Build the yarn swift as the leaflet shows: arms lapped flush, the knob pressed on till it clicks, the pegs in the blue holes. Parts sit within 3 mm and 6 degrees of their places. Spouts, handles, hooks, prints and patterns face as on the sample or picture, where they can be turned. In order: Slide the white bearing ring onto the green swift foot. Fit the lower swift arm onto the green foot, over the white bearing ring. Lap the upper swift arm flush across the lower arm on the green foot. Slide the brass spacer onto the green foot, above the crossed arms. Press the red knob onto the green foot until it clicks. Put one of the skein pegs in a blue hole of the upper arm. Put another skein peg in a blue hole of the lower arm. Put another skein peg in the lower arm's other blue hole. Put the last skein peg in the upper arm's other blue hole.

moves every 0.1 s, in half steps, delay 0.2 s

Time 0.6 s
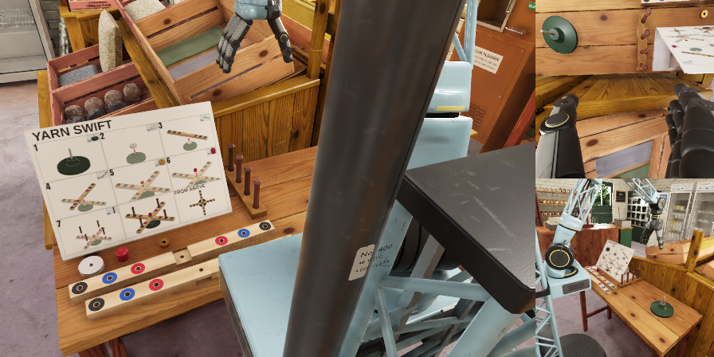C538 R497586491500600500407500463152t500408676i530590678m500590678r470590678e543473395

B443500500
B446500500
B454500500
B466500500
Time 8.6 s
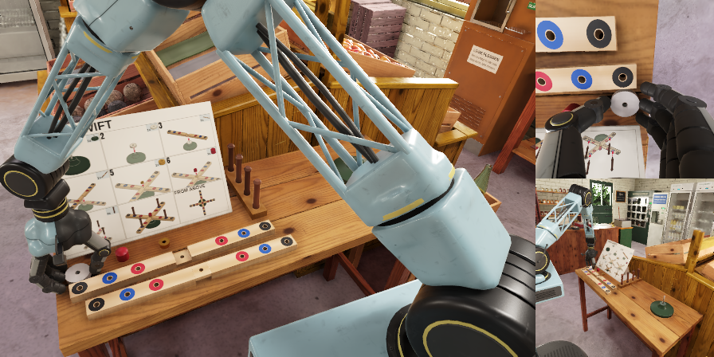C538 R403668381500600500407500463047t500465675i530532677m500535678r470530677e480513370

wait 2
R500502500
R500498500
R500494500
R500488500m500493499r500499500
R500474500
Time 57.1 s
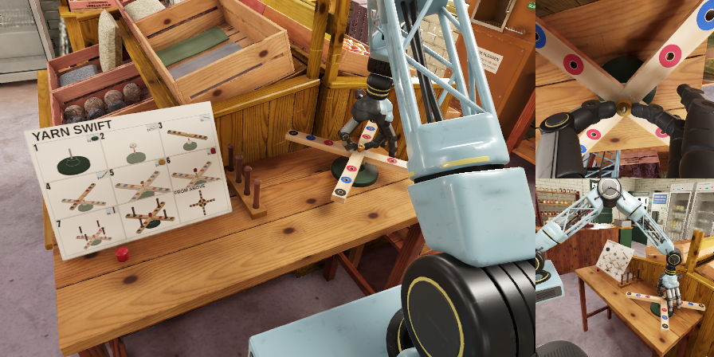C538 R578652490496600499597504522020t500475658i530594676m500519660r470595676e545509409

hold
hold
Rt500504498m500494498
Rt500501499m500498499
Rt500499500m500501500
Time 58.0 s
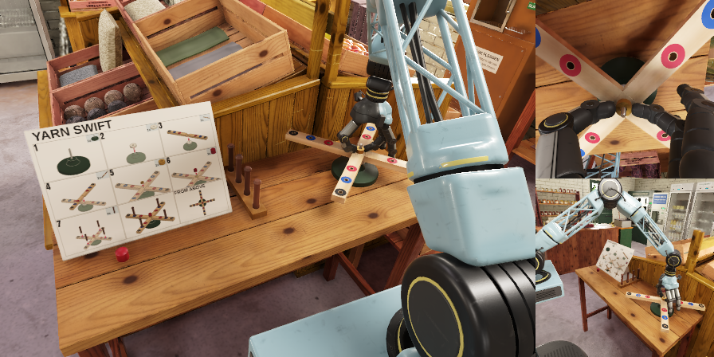C538 R579652491497600499597504522024t500473658i530594676m500521660r470595676e545510409

Rt500497500m500504500
hold
Rt500499500
Rm500502500
R500490500t500497500i500513494m500507500r500512494
R499474498i500520489m500508500r500520489
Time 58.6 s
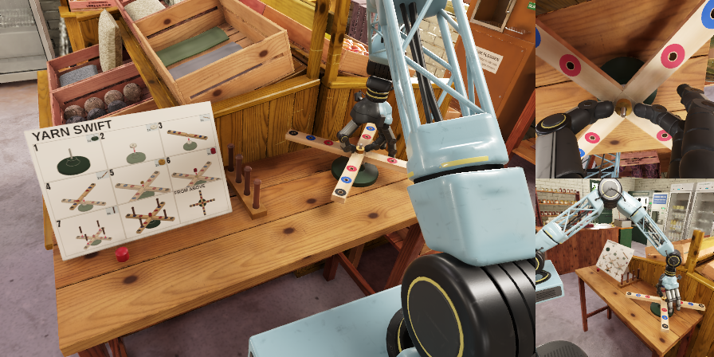C538 R579652491496600499597504522030t500471658i530594676m500524659r470595676e545510409

R497448497i500519489m500505500r500520488
R492430494i500515490m500501500r500516489
R476426481i500511491r500511491
R457438463499502498500m500499500r500507494
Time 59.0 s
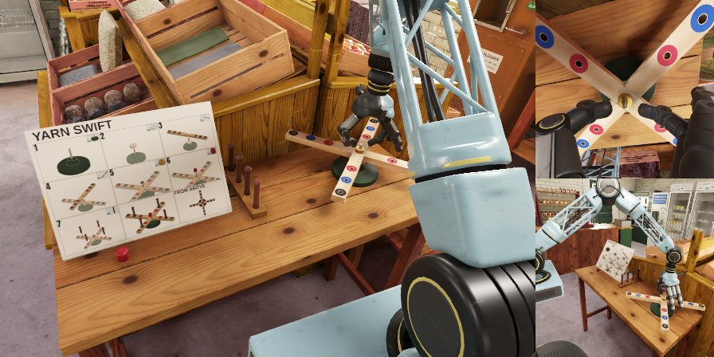C538 R578643490496600499598504522039t500469658i530617664m500531660r470617664e545504405

R436462444i500505496r500504496e456454443
R423484434500502497500i500503497e450458442
R415500428499504498500i500505496e452462444
R415504425499504498500i500505496e456468446
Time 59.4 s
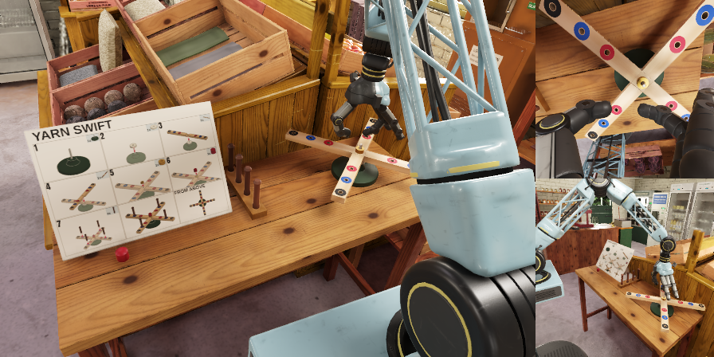C538 R566634480497600500598503521039t500468658i530620661m500530660r470624657e537495393

R415508425e457472447
R414508426499502498500
R414508426499504498500
R414510426
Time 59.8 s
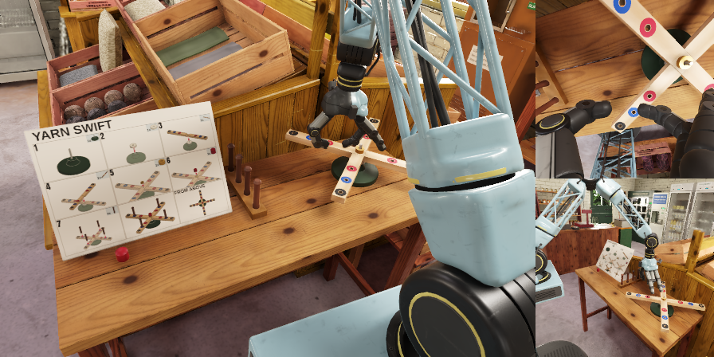C538 R548635464498600500598501518039t500468658i530624657m500530660r470624657e528488381

R415508428499502498500
R413508429499502498500
R412508430499504498500
R410508431
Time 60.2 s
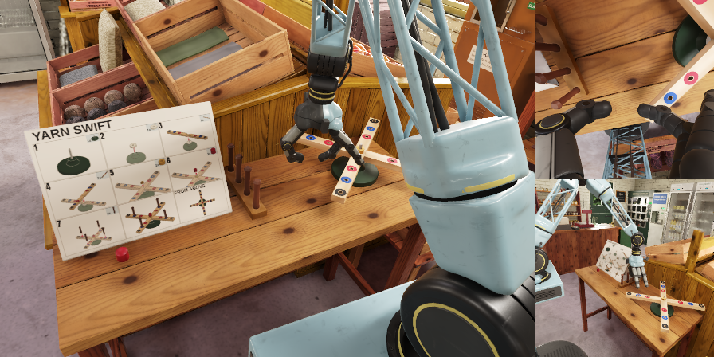C538 R530637449500600500599500516039t500468658i530625657m500530660r470624657e520484370

R407508434500502500500
R405508438500504500500
R405508441
R403510442499502498500
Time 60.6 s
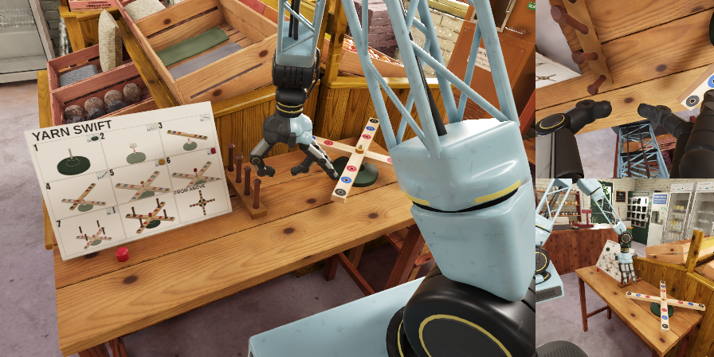C538 R511639435500600500599499513039t500468658i530625657m500530660r470624657e512482360

R403510445499502498500
R400510447499504498500
R398508452
R397508453500502500500
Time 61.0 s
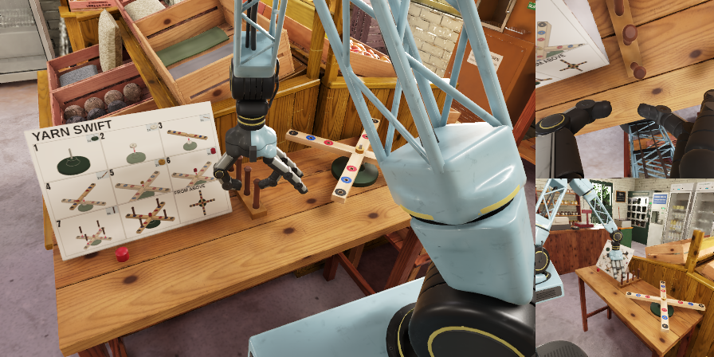C538 R491641424502600500599498511039t500468658i530625657m500530660r470624657e503483351

R397508453500502500500
R396508456500504500500
R396508458500504500500
R396510458
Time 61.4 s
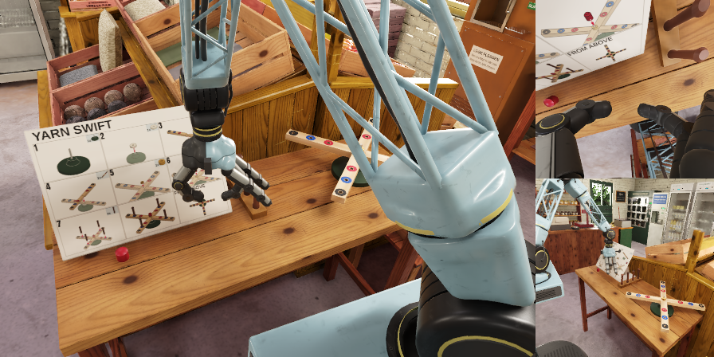C538 R469643414503600500600497508039t500468658i530625657m500530660r470624657e493486342

R395508457500502500500
R396508458500504500500
R396510458500504500500
R399518459
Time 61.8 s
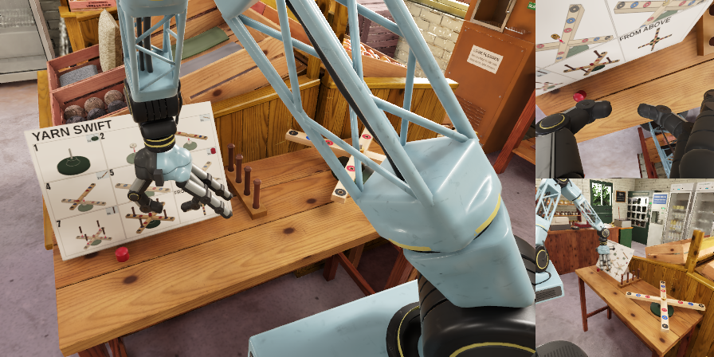C538 R447645405504600500600496506039t500468658i530625657m500530660r470624657e483492335

R407532462500502500500
R419548468500502500500e445552480
R445560478500502500500
R470562486
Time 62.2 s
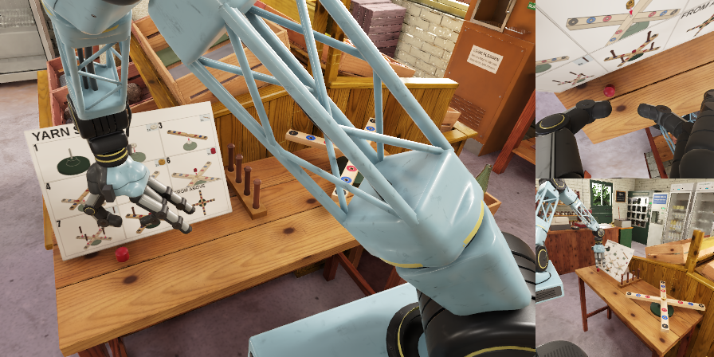C538 R426653396505600500600495504039t500468658i530625657m500530660r470624657e472501329

R489548496
R497530500
R500512500
R503504500
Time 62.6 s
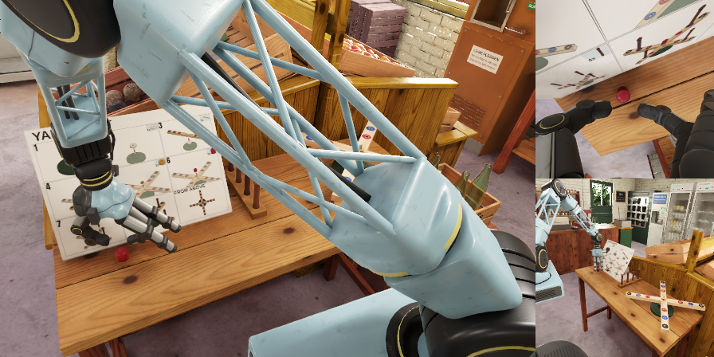C538 R423661395505600500600495504039t500468658i530625657m500530660r470624657e466508330

hold
hold
R500506500
R500516500
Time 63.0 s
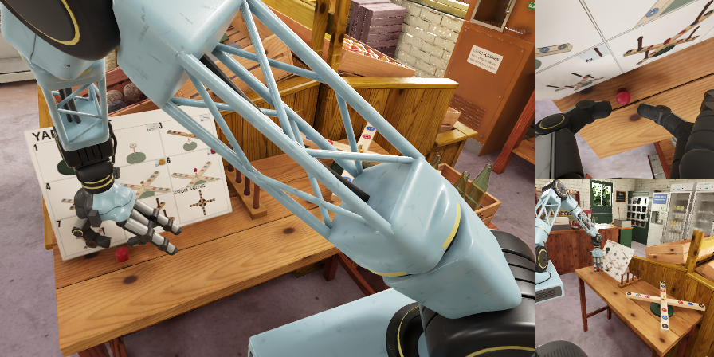C538 R423662395504600500600496504039t500468658i530625657m500530660r470624657e466508330

R500528500
R500534500
R503534500
R501532502
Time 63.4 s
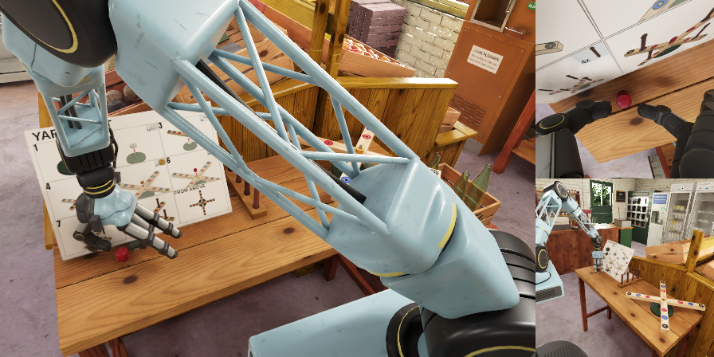C538 R423667395505600500600495504039t500468658i530625657m500530660r470624657e464511332

R500524500
R500514500
R502506499
hold
